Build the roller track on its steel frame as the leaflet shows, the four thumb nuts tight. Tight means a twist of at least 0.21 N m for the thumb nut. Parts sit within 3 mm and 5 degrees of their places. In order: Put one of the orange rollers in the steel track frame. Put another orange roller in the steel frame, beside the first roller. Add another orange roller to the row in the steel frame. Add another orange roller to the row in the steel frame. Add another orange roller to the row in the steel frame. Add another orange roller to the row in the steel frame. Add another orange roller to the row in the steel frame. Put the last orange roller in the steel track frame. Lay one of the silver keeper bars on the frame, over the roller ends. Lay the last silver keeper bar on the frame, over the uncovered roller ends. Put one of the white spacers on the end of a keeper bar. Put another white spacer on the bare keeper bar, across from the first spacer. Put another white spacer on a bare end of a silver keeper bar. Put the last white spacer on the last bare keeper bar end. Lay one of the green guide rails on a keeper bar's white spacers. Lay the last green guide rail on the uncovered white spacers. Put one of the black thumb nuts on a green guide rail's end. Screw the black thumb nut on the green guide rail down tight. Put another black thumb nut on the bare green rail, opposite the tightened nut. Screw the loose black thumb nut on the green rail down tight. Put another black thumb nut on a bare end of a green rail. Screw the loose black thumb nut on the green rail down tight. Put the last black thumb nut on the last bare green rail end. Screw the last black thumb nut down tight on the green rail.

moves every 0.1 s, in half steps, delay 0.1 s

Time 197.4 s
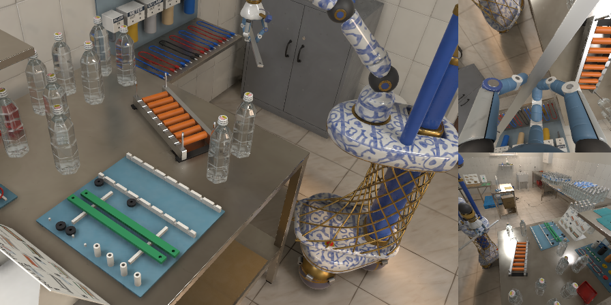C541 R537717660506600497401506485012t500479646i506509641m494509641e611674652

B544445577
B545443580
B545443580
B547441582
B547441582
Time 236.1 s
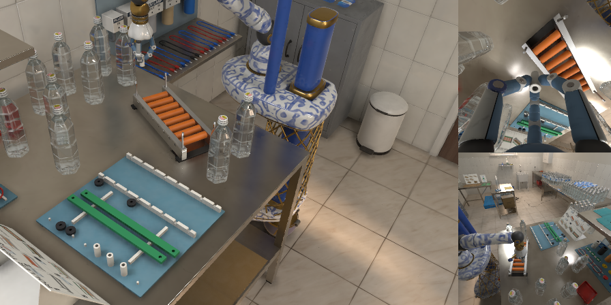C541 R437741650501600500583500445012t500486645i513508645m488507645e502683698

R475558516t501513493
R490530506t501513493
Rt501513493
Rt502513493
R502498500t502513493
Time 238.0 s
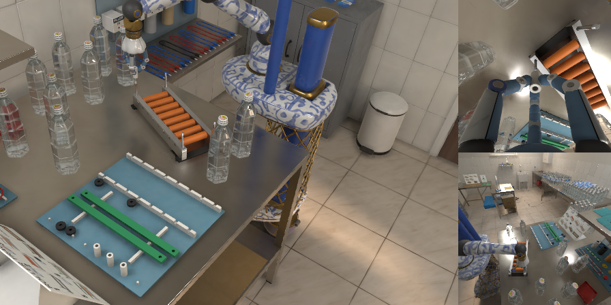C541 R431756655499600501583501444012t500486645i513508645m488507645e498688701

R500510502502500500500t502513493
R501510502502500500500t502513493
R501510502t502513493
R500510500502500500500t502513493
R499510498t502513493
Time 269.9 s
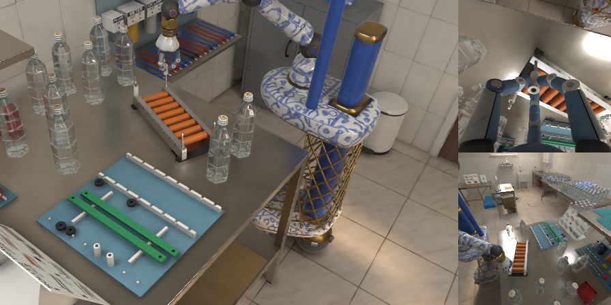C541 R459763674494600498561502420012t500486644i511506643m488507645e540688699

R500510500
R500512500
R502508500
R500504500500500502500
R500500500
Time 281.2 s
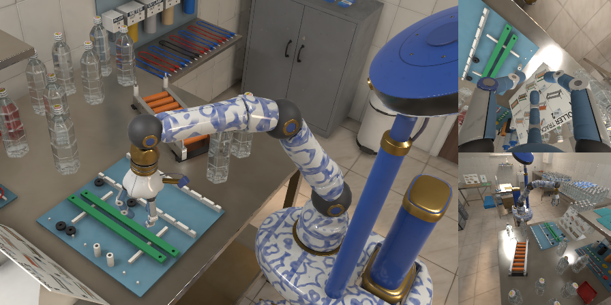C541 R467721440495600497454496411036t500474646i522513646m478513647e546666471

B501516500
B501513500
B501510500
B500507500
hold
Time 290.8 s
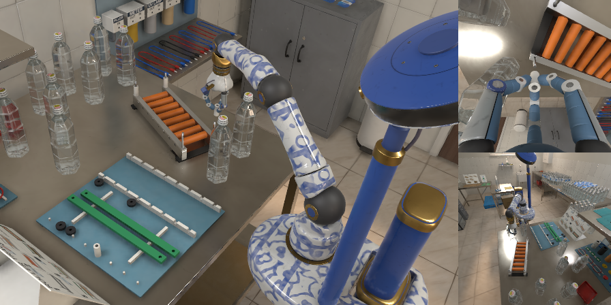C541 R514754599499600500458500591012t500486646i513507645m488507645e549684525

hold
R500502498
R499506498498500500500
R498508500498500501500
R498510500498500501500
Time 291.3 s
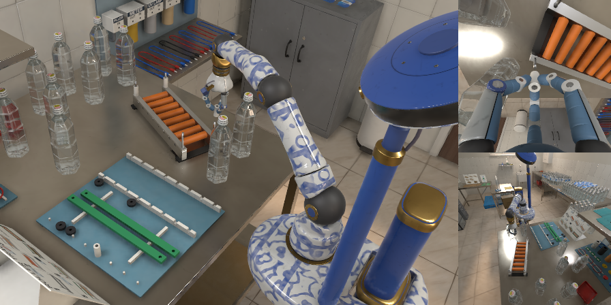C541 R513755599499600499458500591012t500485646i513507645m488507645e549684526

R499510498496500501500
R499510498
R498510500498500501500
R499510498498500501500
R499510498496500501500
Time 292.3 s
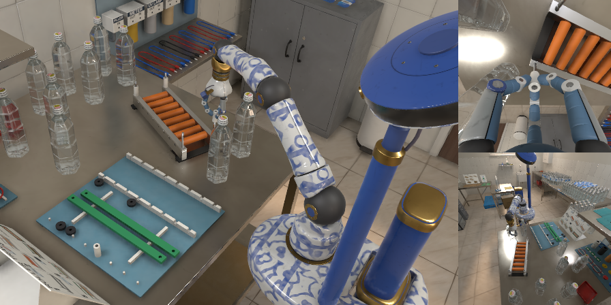C541 R513760598497600494458504591012t500485646i513507645m488507645e549687528

R503508503t500514492i484490490m514491492
R502510500
R502510500
R500512502
R501510502t500514492i483489489m516490490
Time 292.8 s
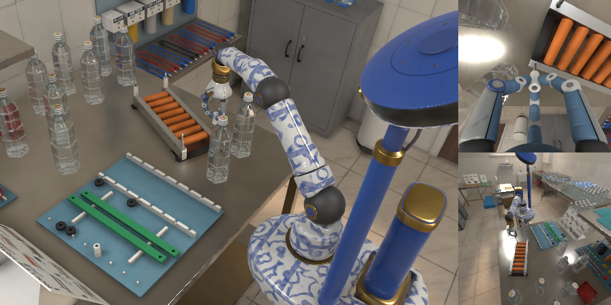C541 R513763599497600494458504590012t500486645i513507645m488507646e549688529

R500510500
R500508498
Rt500515492i482488488m517490489
hold
hold
R500516500502500499500
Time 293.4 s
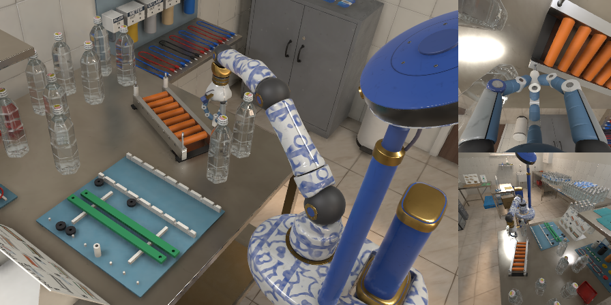C541 R513765599497600494458504590012t500486645i513507645m488507645e549688529

R499534498
R499546498502500499500
R500548500
R500542500
R500530500
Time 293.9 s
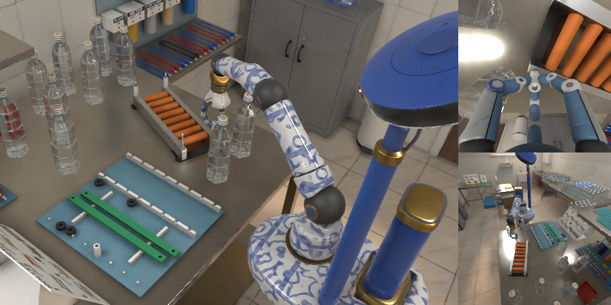C541 R513774598498600496457503590012t500486645i513507645m488507645e547690529

R500518500
hold
hold
Rt500508496i490494494m509495495
Rt500499500i499500500m501500500
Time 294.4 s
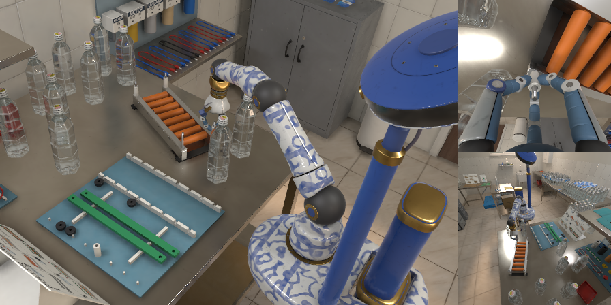C541 R513778598498600496458503590012t500486645i513507645m489507645e547691530

Ri501500500m499500500
Rt500499500i501501500m499501500
Rt500499500i501501500m498501500
R500496500t500498500i502501500m498501500
R500476500t500491500i507504500m492505500
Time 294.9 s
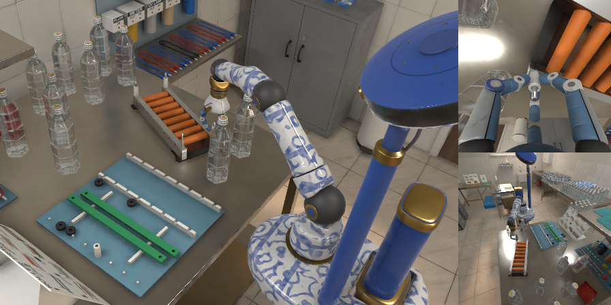C541 R513778598498600496458503590017t500483646i515508646m486508646e547691530

R500452498m492504501
R499420496500498500500t500494501m494504501
R495394488500494500500i503502501m497502501
R485382471500490500500
R473384452500488500500
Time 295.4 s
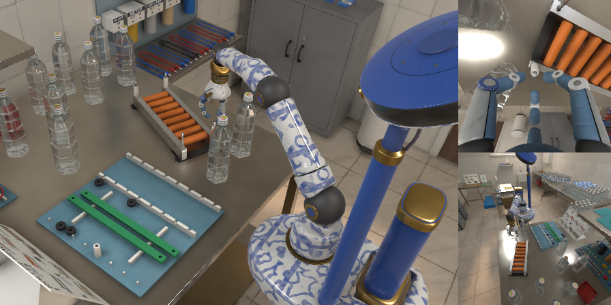C541 R512759597498600497455502589034t500474647i522512646m479513646e549686527

R458400430500486498500m499500500
R448418412500484498500e489458437
R439444398500482500500
R433464390500482500500
R433484388500482500500
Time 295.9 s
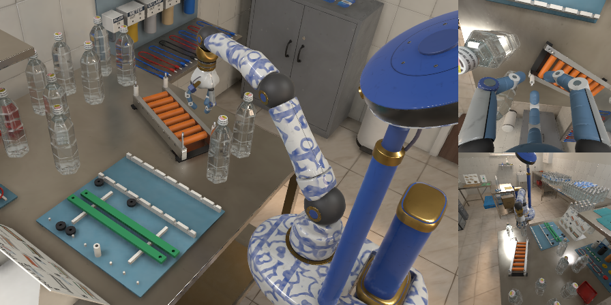C541 R499737575499600498443501582035t500474647i523513647m478513647e548674512

R430498385498480500500
R432510386498480500500
R432518386500480500500
R433524388500480500500
R433528388500480500500
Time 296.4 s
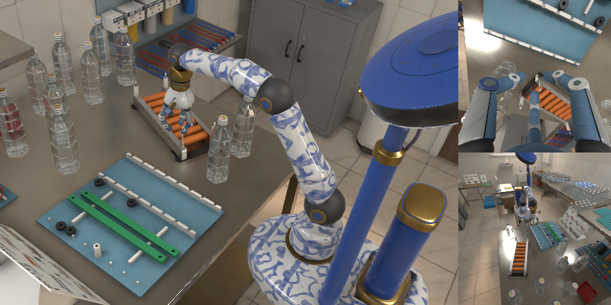C541 R480739545499600499429501570036t500474647i523513647m478513647e545668497

R434536393500480500500
R433540390500478500500
R434542393500480500500
R436544393500480502500
R436548393500480502500
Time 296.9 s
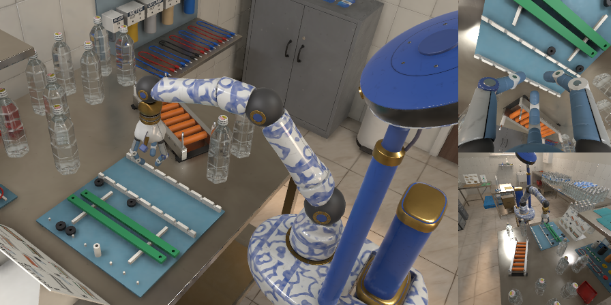C541 R462749516500600499417501555036t500474647i523513647m478513647e537670488

R438550395501482502500
R438554395502482500500
R438556395500482500500
R439560400500484502500
R440562402500486502500
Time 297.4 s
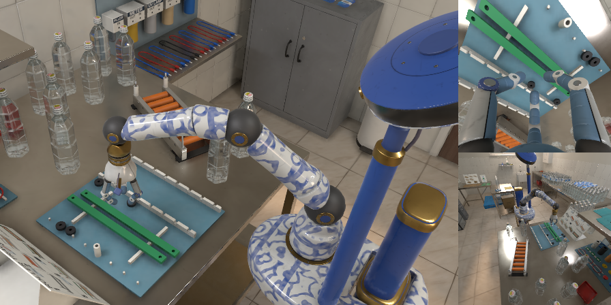C541 R445764488501600500409501540036t500474647i523513647m478513647e525680479

R444562405500488502500
R446564412500490502500
R460554436500492502500
R476538463
R490520483500498502500
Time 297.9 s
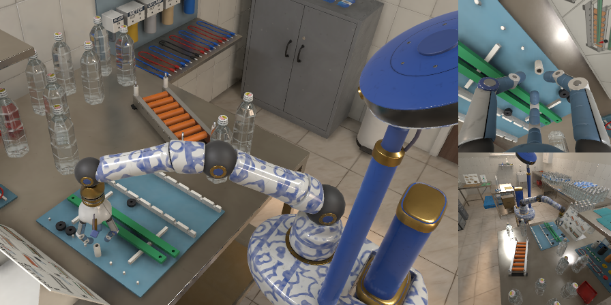C541 R432779467501600500405501532036t500474647i523513647m478513647e512699469

hold
hold
hold
hold
R498510501
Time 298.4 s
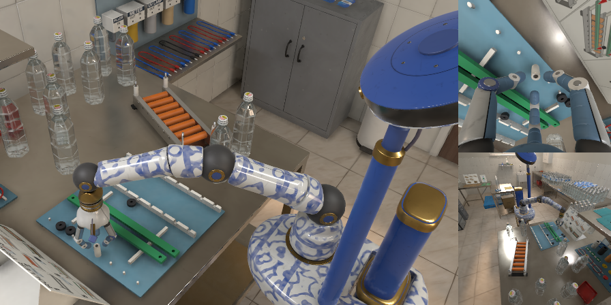C541 R431781466500600500405500531036t500474647i523513647m478513647e511701468

R496524501
R496530501
R498532501
R500528502
R502524500
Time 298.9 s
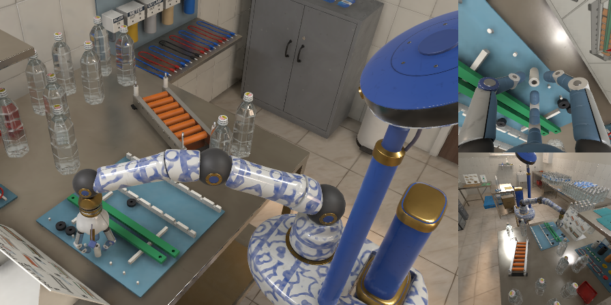C541 R430788466500600500405500531036t500474647i523513647m478513647e509705468

R502514500
hold
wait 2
Rt500506500i495497500m505497500
Rt500511500i490495500m510495500
Rt500506498i492496497m507496497
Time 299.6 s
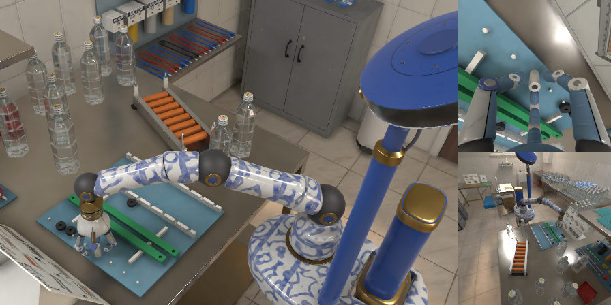C541 R430790466500600500405500531033t500475647i522512647m478512647e509705468

Rt500501500i498499500m501499500
Rt500503500i497498500m503498500
Rt500508497i491495496m508495496
Rt500501500i499499500m501500500
Rt500502499i497498498m502499499
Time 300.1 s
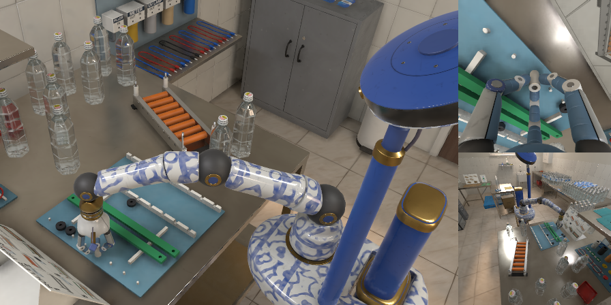C541 R430790466500600500405500531015t500484646i513508646m487507646e509705468

Rt500511495i487492493m512493494
Rt500519490i477487485m522487486
Rt500520489i476485483m524486484
Rt500517491i480487486m520489487
Rt500512494i487490492m513492492
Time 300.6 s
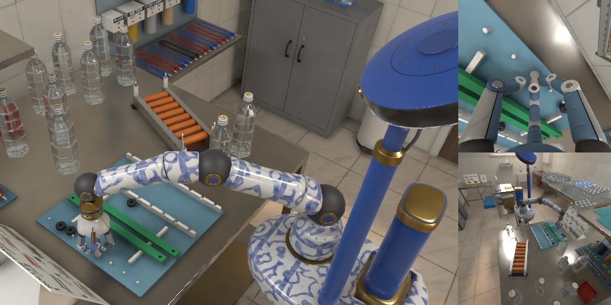C541 R430790466500600500405500531011t500485646i511507645m489506645e509705468

Ri488491492m512493493
hold
R500488500t500511495i489491493m511493494
R500470500
R504454507
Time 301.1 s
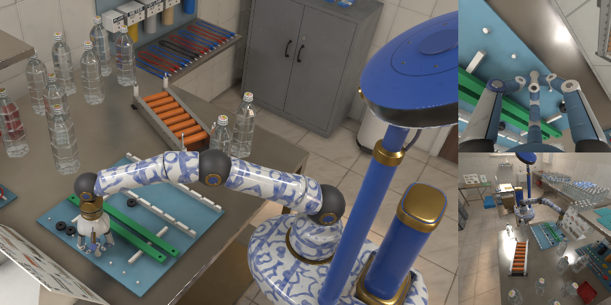C541 R430788466500600500405500531012t500485646i512507645m488507645e509704468

R513444524
R524440552i490492494m510493494
R536444579500498500500
R545450598i489491493m511493494
R551454608t500513494i488490492m513492493
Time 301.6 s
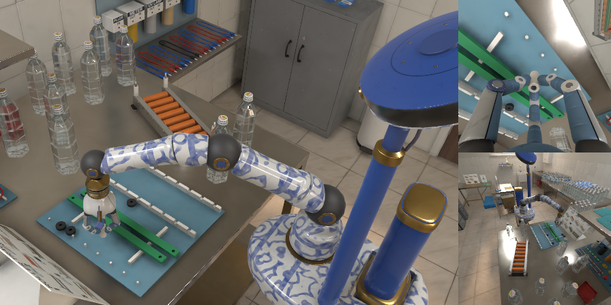C541 R435776476499600500405499531012t500484646i512507645m488506645e515693473

R551460610t500514493i486489491m514491492
R550464612t500515492i485489490m515491491
R551468610m514491491
R552470610t500513494i488490493m512492493
R552470612500498498500t500513493i487490492m512491492
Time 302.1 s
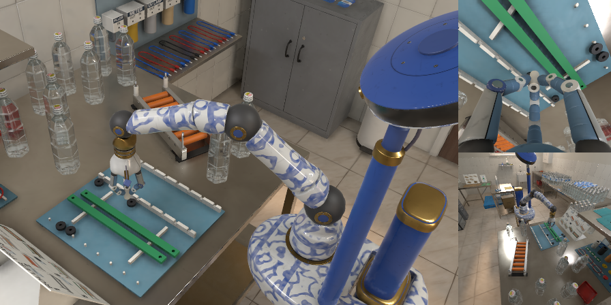C541 R449765505499600500405499530012t500485646i512507645m488507645e526680486

R552472612
R551476614t500514493i487489491m513491492
R552476612502500500500
R553478615t500510495i492492494m508494495
R553478615
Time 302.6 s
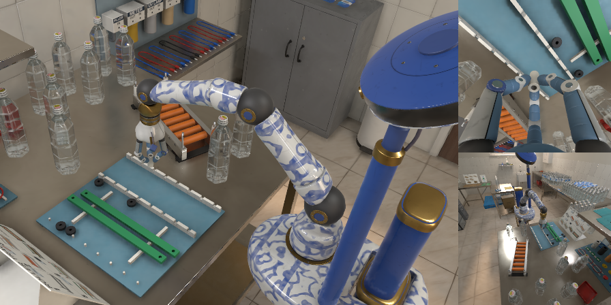C541 R465757538499600500404499529012t500485646i512507646m488506645e536676501

R550482612500498498500
R551484614t500511495i491491494
R552488612t500512494i489491493m510492494
R550492605
R540498586502500500500
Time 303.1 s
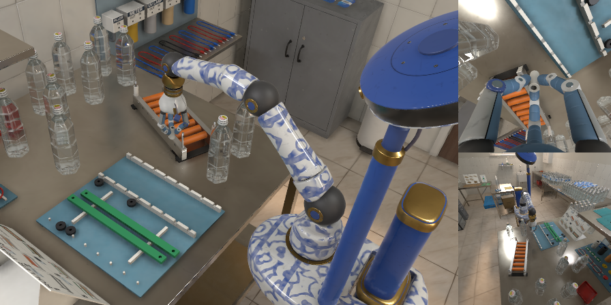C541 R479753568500600500404500528013t500484646i512507645m488506645e539682515

R528506561i490491494
R516508533m509493494
R507504514
hold
hold
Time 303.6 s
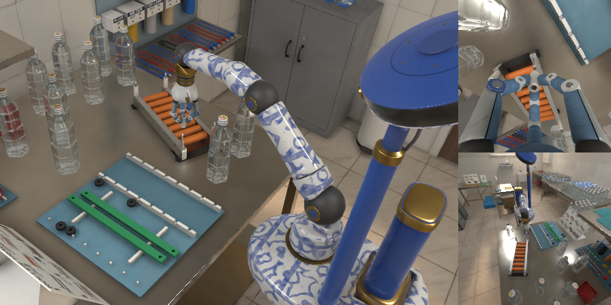C541 R485754580500600500404500528013t500484646i512507645m488506645e540685520

hold
R500500500
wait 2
R500502500
R500506500499500498500
R499510498497500497500
R499512498497500497500
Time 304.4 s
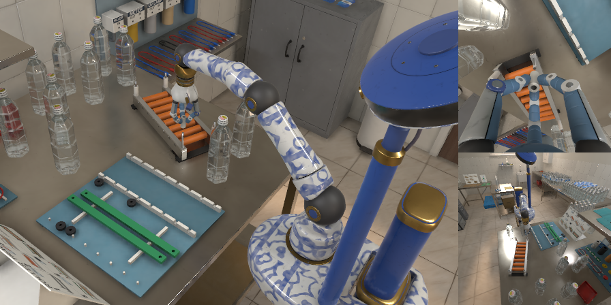C541 R485755580500600500404500528013t500484646i512507645m488506645e540686520

R500512498497500497500
R500510498
R500512500497500497500
R500512498
R498512500499500498500
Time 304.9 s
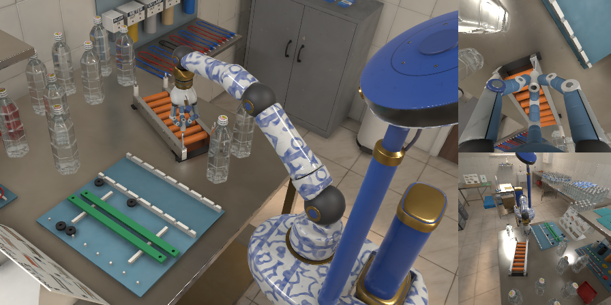C541 R484758579503600497404504528013t500484646i512507645m488506645e538689521

R498508500
R499510504498500500500
R500512506
R499510504
R498508501t500513494m508492495
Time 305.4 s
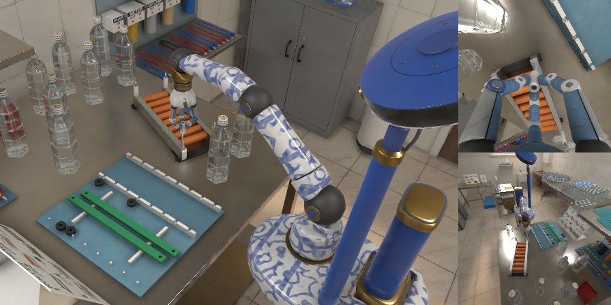C541 R484761580504600495404505528013t500484646i512507645m488506645e537692523

R500510502
R500512502
R500512502
R500512500
R500510500
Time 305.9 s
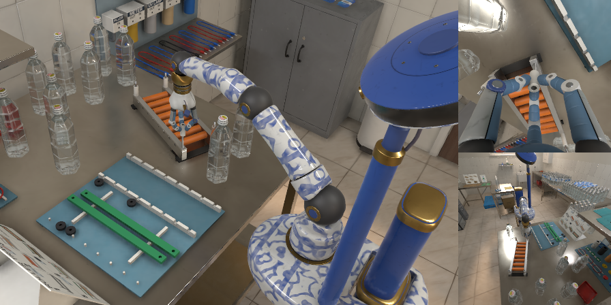C541 R484764580504600495404505528013t500484646i512506645m488506645e537693523

Ri491491494m508493495
Rt500514493i489490493m510492494
Rt500515492i488489492m512491493
Rt500516491i486488490m514490491
R500508500502500500500i486488491
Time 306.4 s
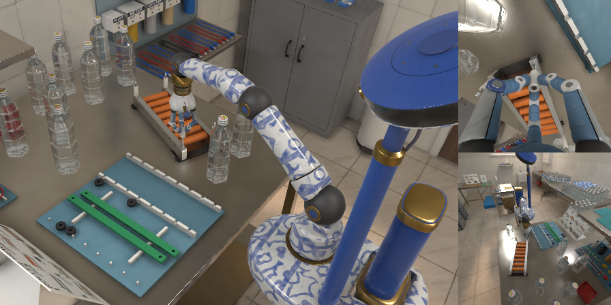C541 R484765580504600495404505528012t500484646i513506645m488506645e537693523

R500522498504500501500t500512494i491492494m507493495
R500536498504500501500
R500546498504500501500t500513493i490491494
R500546500m508492495
R500538500m509492495e490508498
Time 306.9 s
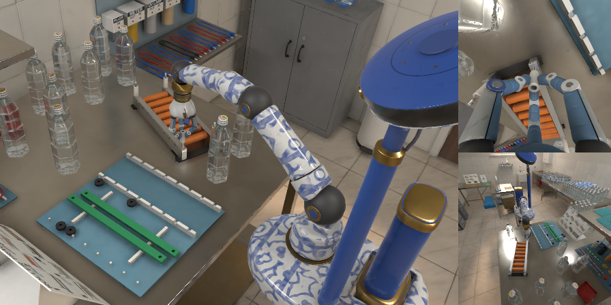C541 R484772579503600498404504528013t500484646i513506645m488506645e537692522

R500526500
hold
hold
Rt500515492i487489492m511491493
Rt500517491i485488490m513490491
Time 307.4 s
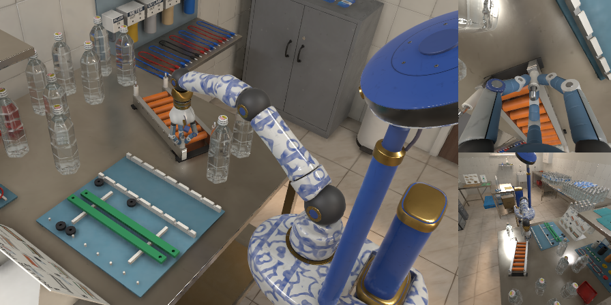C541 R484778579503600498404504528012t500484646i513506645m488506645e535693522

Rt500509496i492493496m507494496
R500504500t500501500i499499500m501499500
Rt500499500i501500500m499501500
Rt500499500i501501500m498501500
R501502502t500498500i502501500m498501500
Rt500498500i502501500m498501500
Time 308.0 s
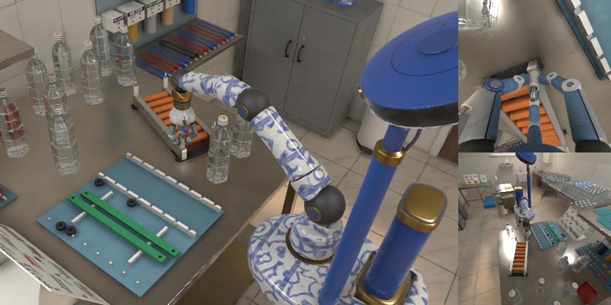C541 R484778579503600498404504528017t500482646i514507646m487507645e535693522

R500488500t500492500i508505500m492505501
R500468498t500487500i512508500m487508501
R500444498500496500500
R500422500500490500500m493505500
R496418491500486500500
